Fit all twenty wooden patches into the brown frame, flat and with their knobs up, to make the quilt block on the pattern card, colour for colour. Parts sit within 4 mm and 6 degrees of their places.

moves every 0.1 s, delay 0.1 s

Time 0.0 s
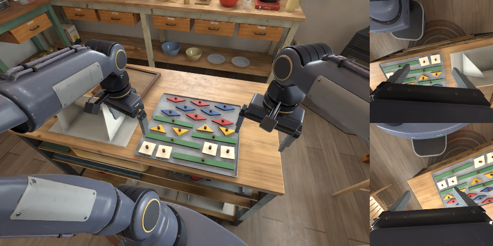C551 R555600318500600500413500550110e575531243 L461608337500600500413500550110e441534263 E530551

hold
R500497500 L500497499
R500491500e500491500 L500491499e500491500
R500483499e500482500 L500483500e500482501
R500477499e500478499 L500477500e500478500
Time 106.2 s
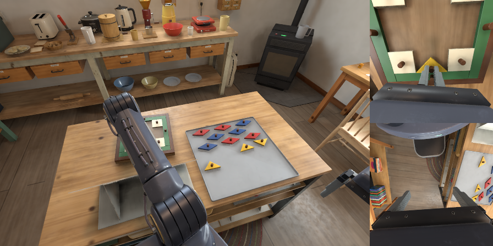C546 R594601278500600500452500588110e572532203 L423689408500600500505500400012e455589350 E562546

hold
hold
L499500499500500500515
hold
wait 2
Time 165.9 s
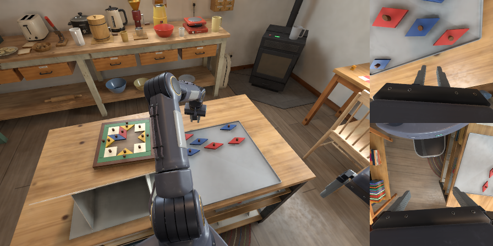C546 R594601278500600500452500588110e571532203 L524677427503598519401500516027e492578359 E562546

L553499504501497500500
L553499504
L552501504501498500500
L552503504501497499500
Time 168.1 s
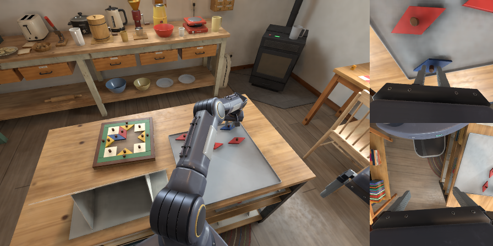C546 R593601278500600500452500588110e571532203 L570693432502598520400500508027e525603363 E562546

hold
L499499499500500500481
hold
hold
hold
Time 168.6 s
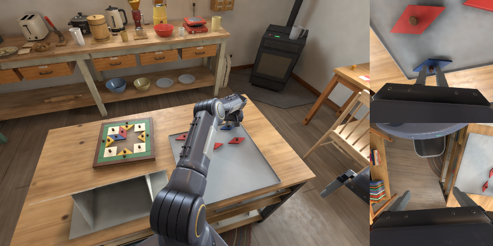C546 R593601278500600500452500588110e571532203 L570693432502598520400500507012e525603363 E562546

hold
hold
L500497499
L500489499e497494499
L498478499e495487500
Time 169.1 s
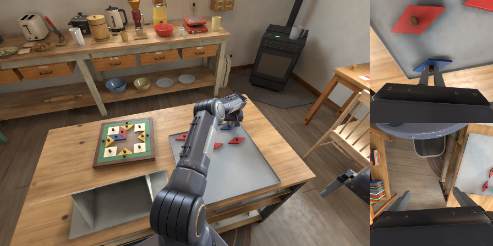C546 R593601278500600500452500588110e571532203 L570691432502598520400500508012e524602363 E562546

L489471498500497500500e489477499
L478470497500493500500e483471498
L463475496500491500500e474468498
L451484495500490500500e468470498
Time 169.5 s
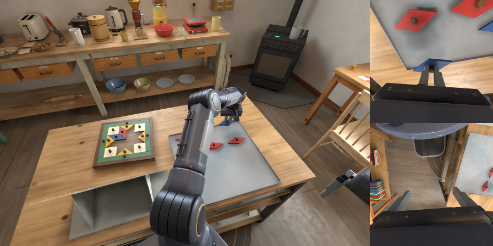C546 R593601278500600500452500588110e571532203 L561679431500598521400500499012e516589362 E562546

L446492495500489500500
L445497495500489500500
L445498495499489500500
L446499494499489500500
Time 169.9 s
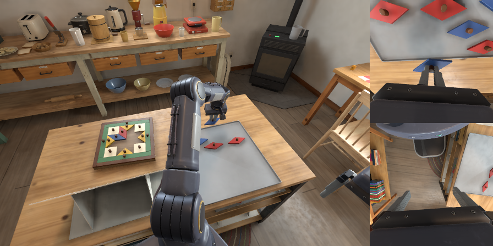C546 R594601278500600500452500588110e571532203 L538677429497598521402500483012e503579360 E562546

L445499494500489501500
L446499494500489500500e474489494
L446499495500490500500e473492494
L444499495500490500500
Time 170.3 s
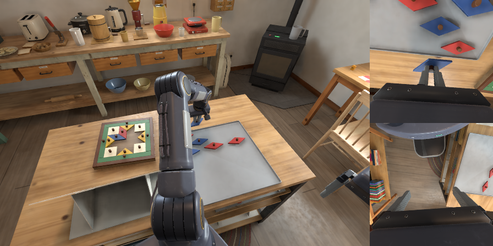C546 R594601278500600500452500588110e571532203 L513677426493598520406500467012e491573357 E562546

L447499494500489500500
L447499494500489500500
L445499494500489500500
L445499495500489500500
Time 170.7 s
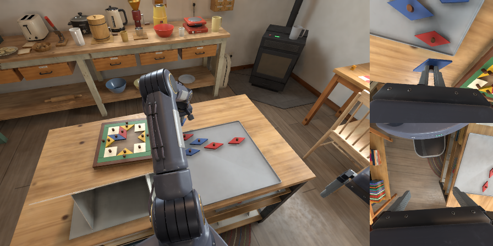C546 R594601278500600500452500588110e571532203 L490677424490598518413500451012e482570354 E562546

L447500495500490500500
L446499494500490500500e477501494
L445499494500489500500e477503494
L446499494500489500500e480504494
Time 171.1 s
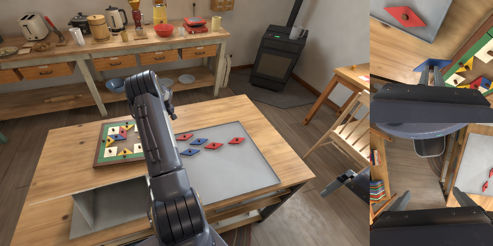C546 R594601278500600500452500588110e572532203 L466677422488598516422500438012e473571351 E562546

L445499494500489501500e480506495
L447499494500490501500
L446501494500490500500
L446501494501489500500
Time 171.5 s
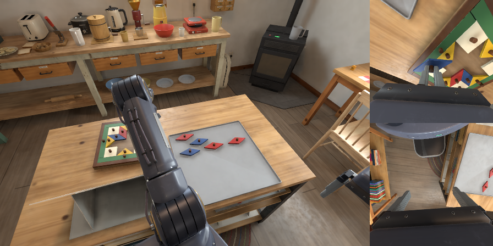C546 R594601278500600500452500588110e572532203 L443678419485598514432500426012e464574349 E562546

L453502495501490500500
L462504496500492500500
L473507496500495500500
L484508498500497501500
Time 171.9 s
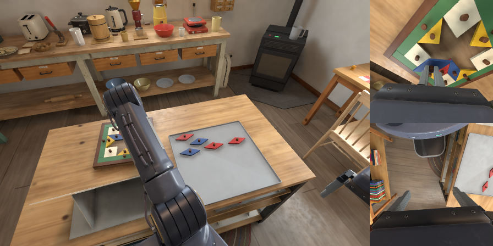C546 R594601278500600500452500588110e572532203 L426680417484598512442500419012e458580348 E562546

L492505499500498501500
L498501499
hold
hold
